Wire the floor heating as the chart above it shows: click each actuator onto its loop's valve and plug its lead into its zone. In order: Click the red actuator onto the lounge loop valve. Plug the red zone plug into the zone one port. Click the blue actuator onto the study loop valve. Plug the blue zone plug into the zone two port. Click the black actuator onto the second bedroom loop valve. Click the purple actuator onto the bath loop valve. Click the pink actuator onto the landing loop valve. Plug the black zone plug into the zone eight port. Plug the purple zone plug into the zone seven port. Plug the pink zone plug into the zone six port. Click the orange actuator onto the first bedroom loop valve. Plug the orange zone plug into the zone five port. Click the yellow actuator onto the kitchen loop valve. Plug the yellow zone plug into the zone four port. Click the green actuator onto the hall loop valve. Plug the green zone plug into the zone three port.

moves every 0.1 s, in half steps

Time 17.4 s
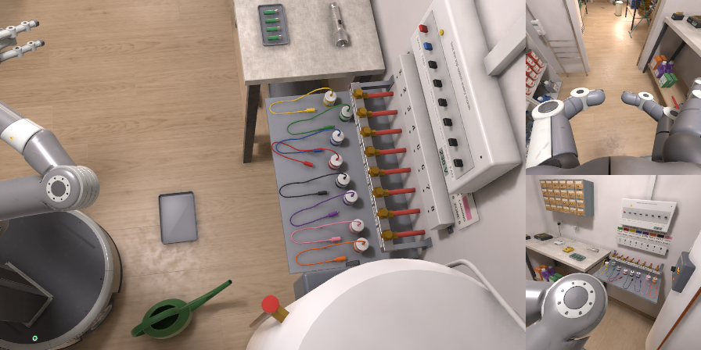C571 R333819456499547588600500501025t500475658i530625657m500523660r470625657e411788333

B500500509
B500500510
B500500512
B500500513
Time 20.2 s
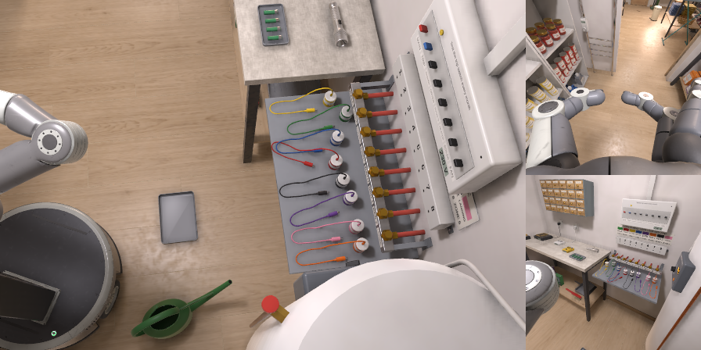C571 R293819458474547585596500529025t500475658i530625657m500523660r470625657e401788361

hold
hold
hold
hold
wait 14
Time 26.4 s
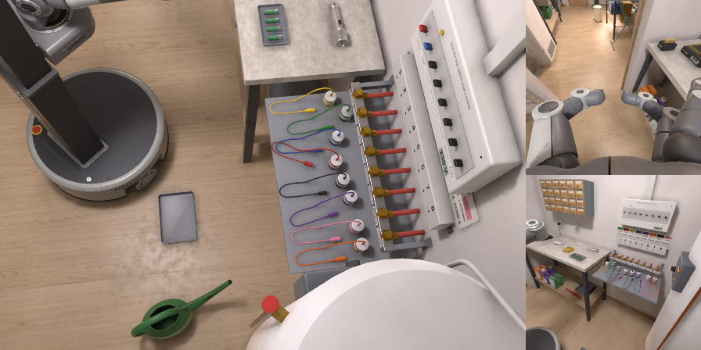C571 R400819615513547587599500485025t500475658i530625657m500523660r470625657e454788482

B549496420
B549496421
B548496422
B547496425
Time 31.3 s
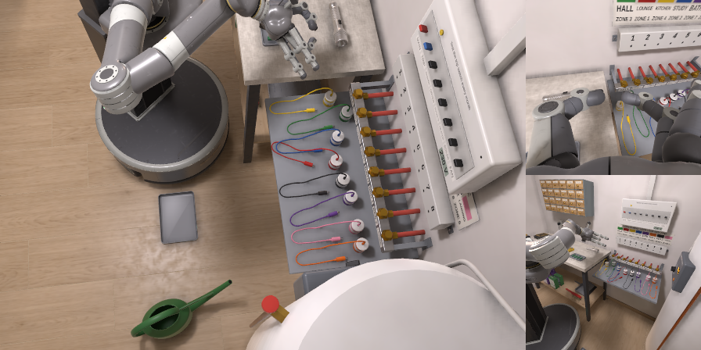C571 R562819462588547492491500400025t500475658i530625657m500523660r470625657e430787397

B505500452
R499500498 B506500443
B507500436
B507499431
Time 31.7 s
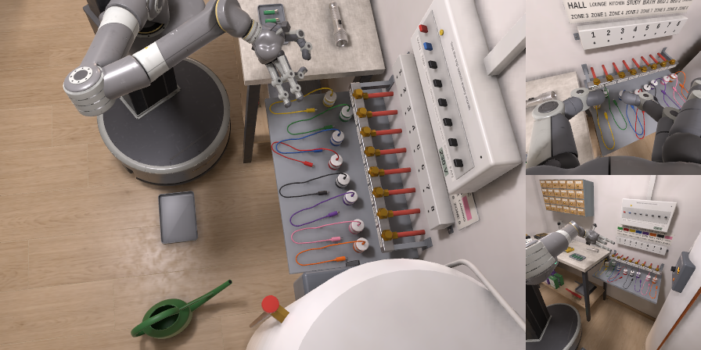C571 R554819433585547475472500404025t500475658i530625657m500523660r470625657e413787395

B507499428
B507499425
R499500498 B507499425
B507499426
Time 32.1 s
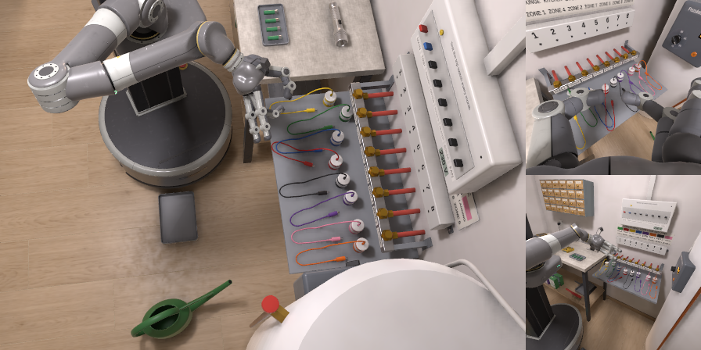C571 R540819405578547458453500412025t500475658i530625657m500523660r470625657e391787398

B507499429
B506499434
B505499440
B504499447
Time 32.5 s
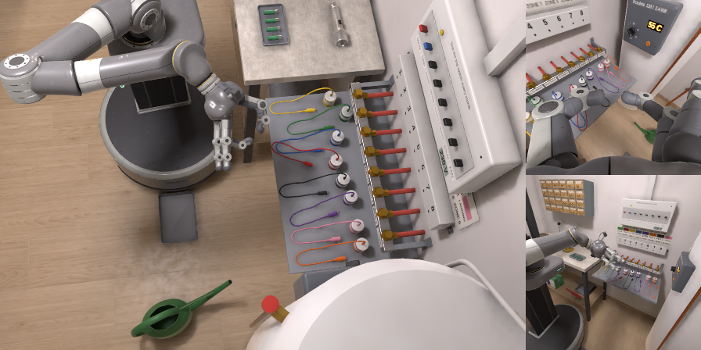C571 R519819380568547443435500424025t500475658i530625657m500523660r470625657e373788404

B504499455
R502500501 B503499465
B501499476
B500499487
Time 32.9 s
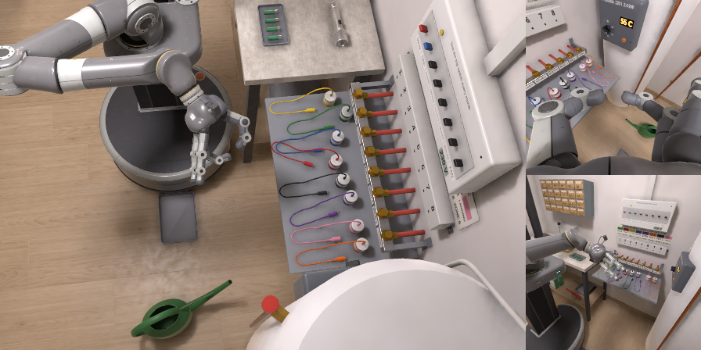C571 R504819367560547435426500433025t500475658i530625657m500523660r470625657e365788408

R503498504 B504499494
B514499498
B525499503
B527500509
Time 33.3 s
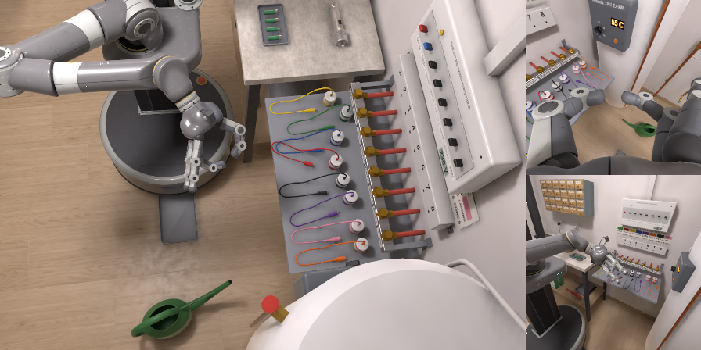C571 R502818360557547433424500435025t500475658i530625657m500523660r470625657e363787404

B517500512
hold
hold
hold
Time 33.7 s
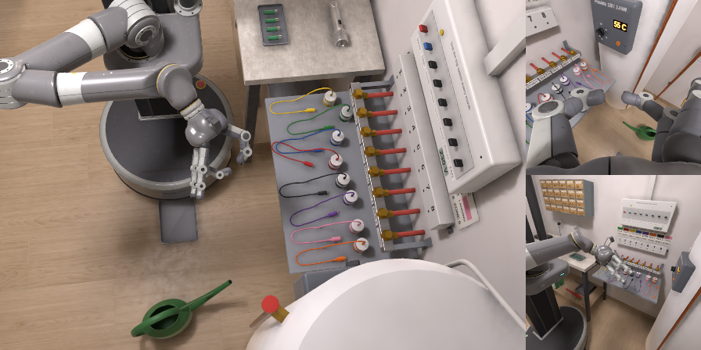C571 R506818358559547434426500433025t500475658i530625657m500523660r470625657e366787398

hold
hold
hold
hold
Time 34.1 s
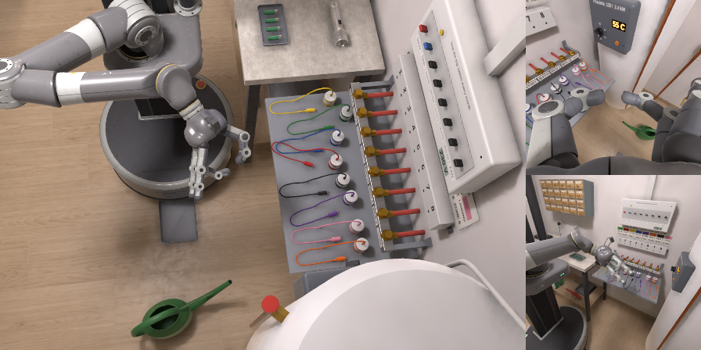C571 R505819357559547434425500433025t500475658i530625657m500523660r470625657e365787399

hold
hold
E503500
E521503
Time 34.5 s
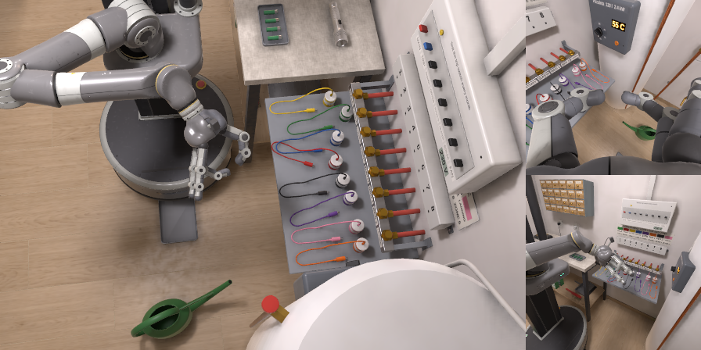C571 R505819357559547434425500433025t500475658i530625657m500523660r470625657e365787399

E550506
E577509
E587510
E575509
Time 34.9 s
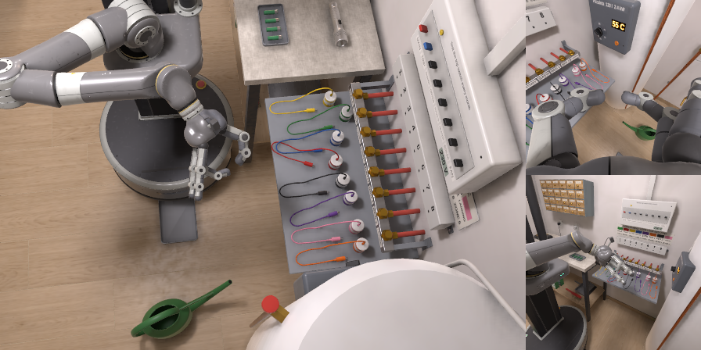C571 R505819357559547434425500433025t500475658i530625657m500523660r470625657e365787399

hold
hold
hold
hold
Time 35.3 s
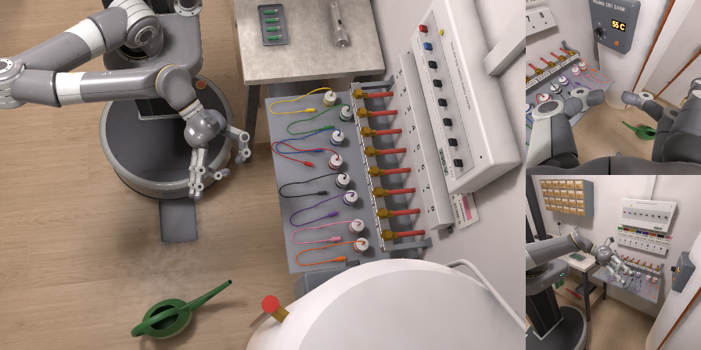C571 R505819357559547434425500433025t500475658i530625657m500523660r470625657e365787399

hold
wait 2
R513500510500494500500
R529500521500486500500
R546498532500476500500e511518481
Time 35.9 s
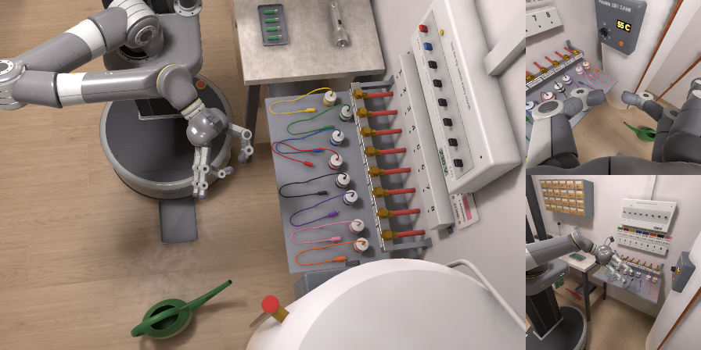C571 R508819359562547437429500430025t500475658i530625657m500523660r470625657e366787398

R559498540500470500500e519526472
R566498545500466500500e526524469
R570498547500464500500e528522468
R570498550500464500500e532518467
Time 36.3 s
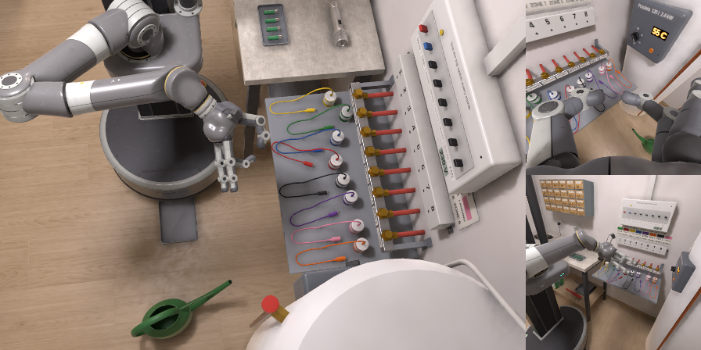C571 R520818368574547452446500416025t500475658i530625657m500523660r470625657e372792391

R570498547502464499500e537520466
R571500548502464499500e544518465
R570500547500464500500e547514466
R567498546500464500500e551512468
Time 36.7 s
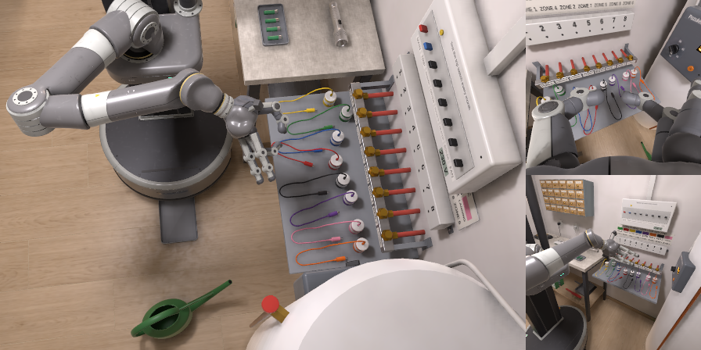C571 R539818380585547477474500404025t500475658i530625657m500523660r470625657e382794383

R565498543502466499500
R552498533500474497500
R534500524500482497500
R516500513500490500500
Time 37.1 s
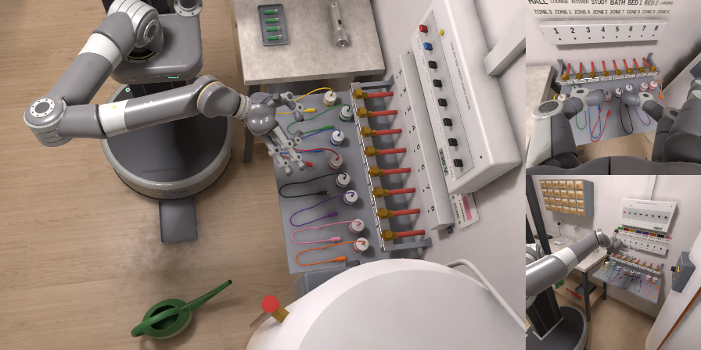C571 R550818389588547495494500400025t500475658i530625657m500523660r470625657e392796378

hold
hold
hold
R508514501501506504500t500492500m500508500
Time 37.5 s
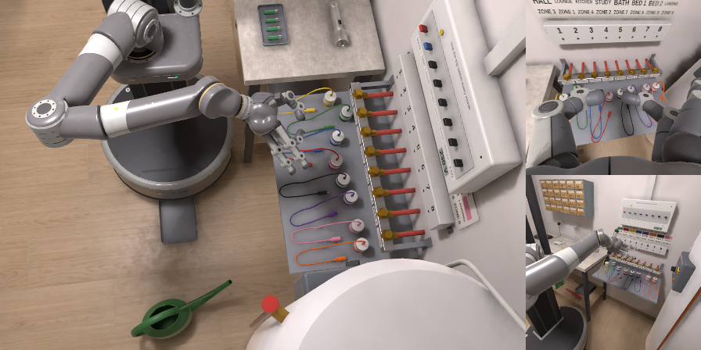C571 R551818389588547495494500400026t500474658i530625657m500523660r470625657e393796377

R519532505500512510500t500486504m500514504e535478490
R533552510500518516500e562468485
R540566509502522519500e584456484
R544574511503526523500e604450487
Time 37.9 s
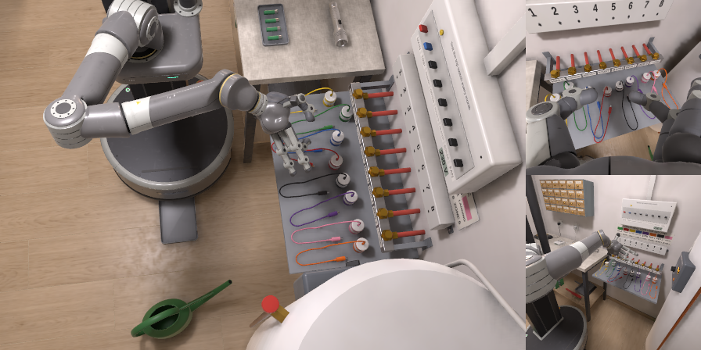C571 R558831390580558484480500402052t500462661i530625657m500536664r470625657e405789375

R546578513504528525500m500501500e615452491
R547578511504528525500e624456499
R546576510506528523500e627464507
R544576511506528523500e625474513
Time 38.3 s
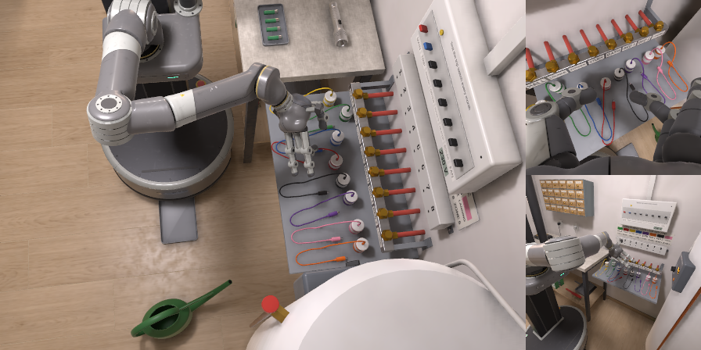C571 R568849392563572472460499408053t500461662i530625657m500537664r470625657e432781374

R544576511507526522500e622484519
R547576511510526523500e619498521
R546574510510526523500e613510523
R541572511510524520500e602518526
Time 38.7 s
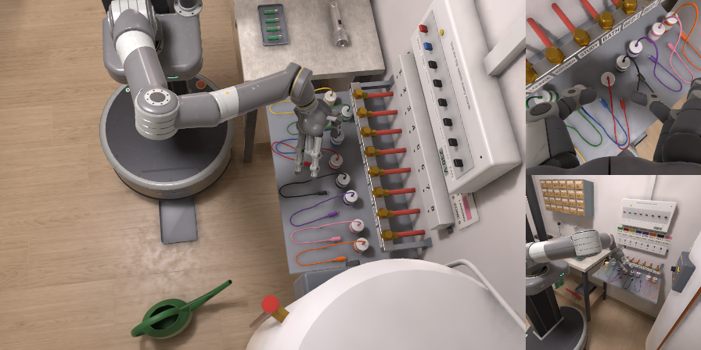C571 R578866394544584467443498418053t500461662i530625657m500537664r470625657e458780378

R537566509511522517500e589524526
R531552506508518514500e571524523
R522536505505514509500e548520516
R510518503e523512507
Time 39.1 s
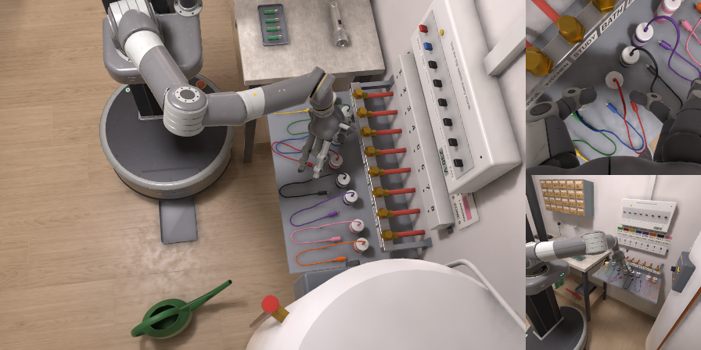C571 R584877396532589467433496426053t500461662i530625657m500537664r470625657e474785383

R501506502501502502500
hold
hold
R505512493
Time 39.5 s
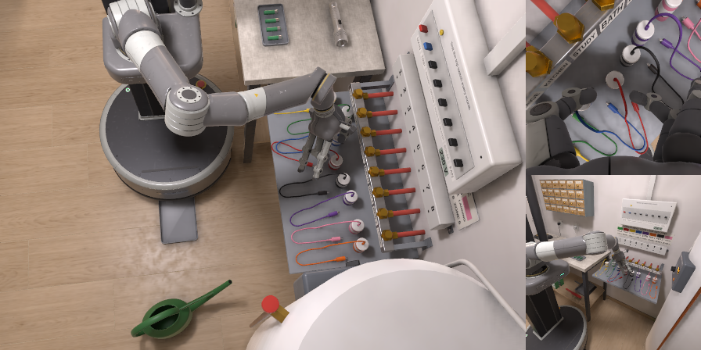C571 R584877395531589467433496426053t500461662i530625657m500537664r470625657e475786383

R509526485
R510536484
R510536484
R510536484
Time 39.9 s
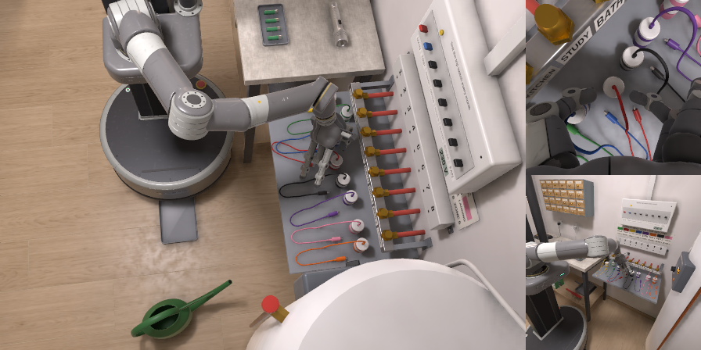C571 R587885392531589467433496426053t500461662i530625657m500537664r470625657e477791382

R510534484e502534493
R510530487e503532495
R507522489
R505512496
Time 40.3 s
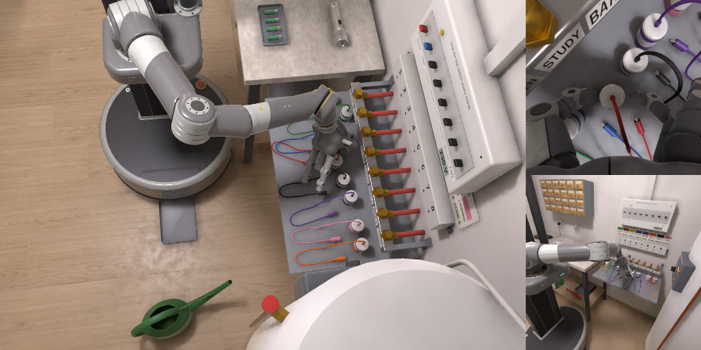C571 R589891389531589467433496426053t500461662i530625657m500537664r470625657e479797382

hold
hold
hold
Rt500509496m500492496
Rt500513496m500488496
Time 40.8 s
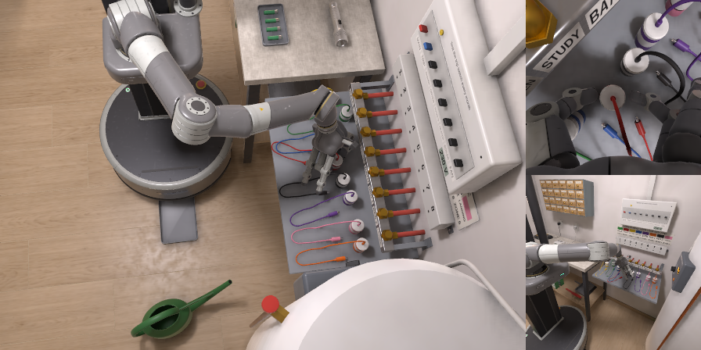C571 R589891389531589467433496426050t500462661i530625657m500535663r470625657e479797382

hold
Rt500502499m500494499
Rt500496501i500499501m500493497r500499501
Rt500504499i500494505m500481491r500494505
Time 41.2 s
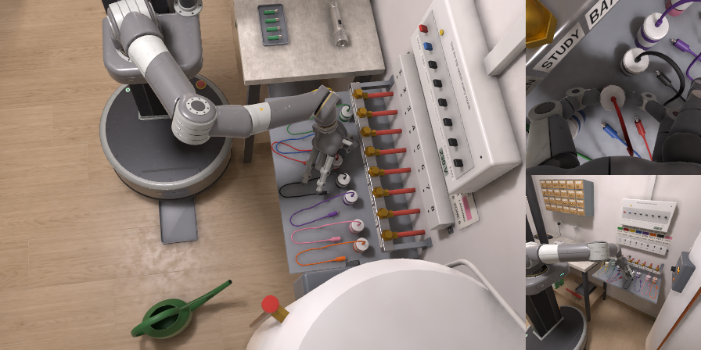C571 R589891389531589467433496426036t500467659i530624657m500526660r470624657e479797382

Rt500514494i500493506m500472483r500493506
Rt500519492i500492506m500473484r500492506
Rt500521489i500492506m500470484r500492506
Rt500523488i500492506r500492506
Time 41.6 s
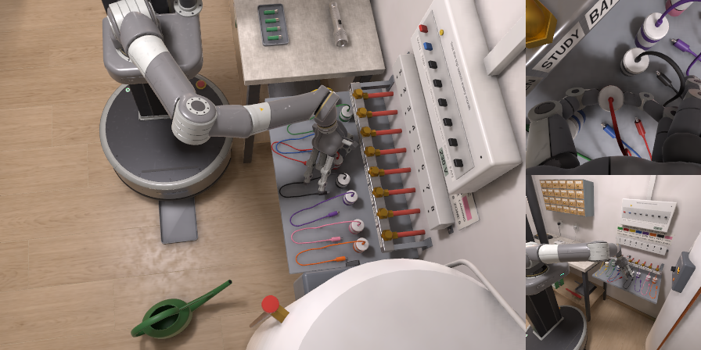C571 R589891389531589467433496426033t500468659i530614665m500524658r470614665e479797382

R497488502t500522488i500492505r500492505
R495470509500498500500t500521489i500492505m500467482r500492505
R491450517500496500500i500492505r500492505
R488438527500494500500i500492505r500492505e483460501
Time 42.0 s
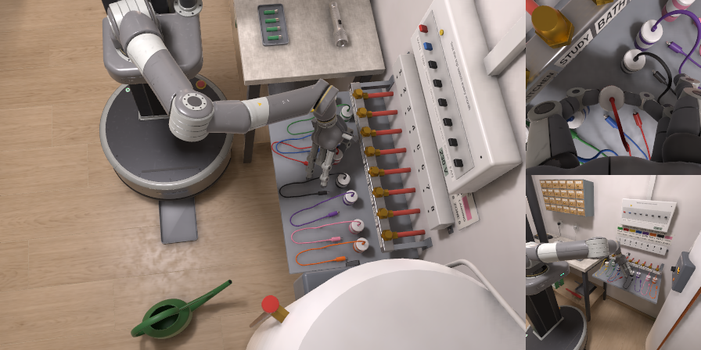C571 R587884392532589468435496424032t500468658i530605671m500524659r470605671e477792382

R486434534500494500500i500492505m500467481r500492505e484462502
R487434538500492500500
R493436546500488500500
R498442552501486502500
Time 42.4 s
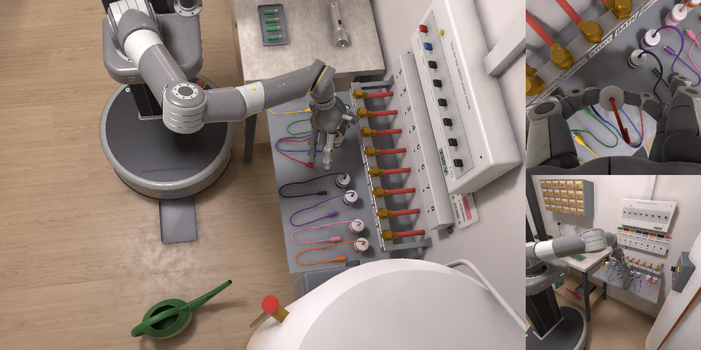C571 R585869402535589470441496420032t500468658i530598675m500524659r470598675e474783383

R502448554501484502500e500476510
R505450558500482500500e502482509
R510454558500484500500e508480514
R517458560501484502500e519484518
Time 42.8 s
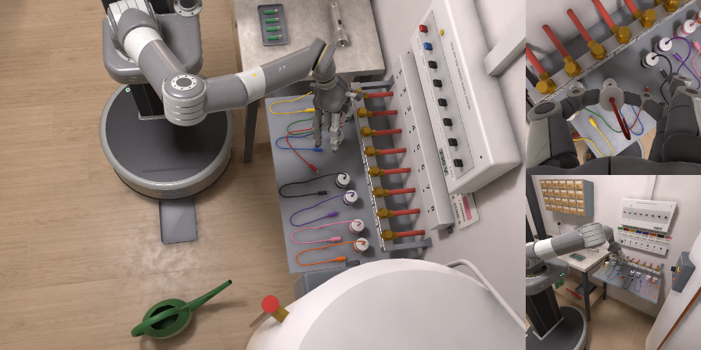C571 R587859415538589475451496413032t500468658i530598676m500524659r470598676e475778386

R533470555501486502500e533494522
R553484545e548506528
R564496536500498500500e558518531
R568504528
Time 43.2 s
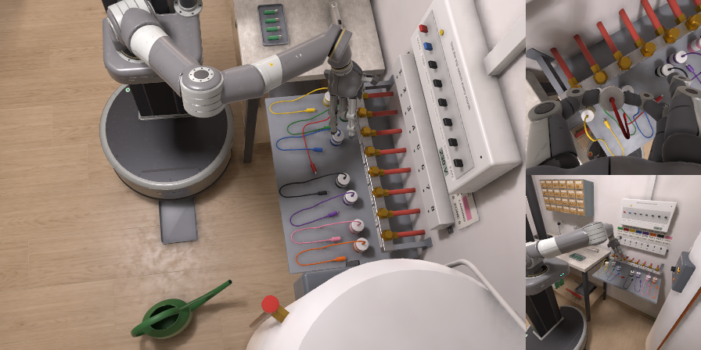C571 R597856423539589477456496410032t500468658i530598676m500524659r470598676e485779392

R562508520
R548512513
R531510506
hold
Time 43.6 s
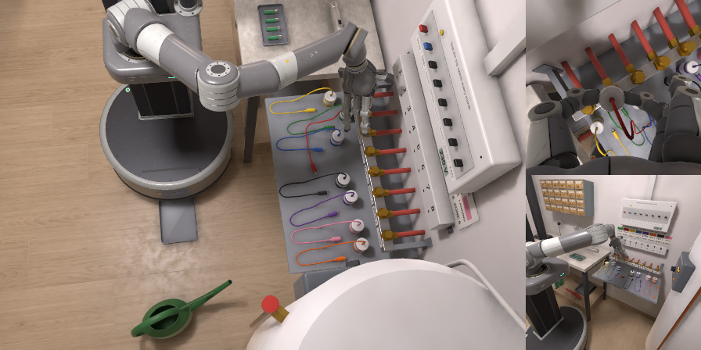C571 R609858427538589477456496410032t500468658i530598676m500524659r470598676e494782398

hold
R499498498
hold
R500506497
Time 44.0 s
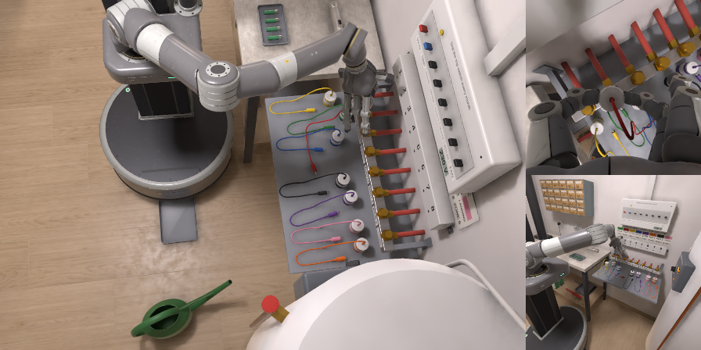C571 R609858427539589477456496410032t500468658i530598676m500524659r470598676e494782398

R501514494
R502520496
R502522499e503520495
R500522500
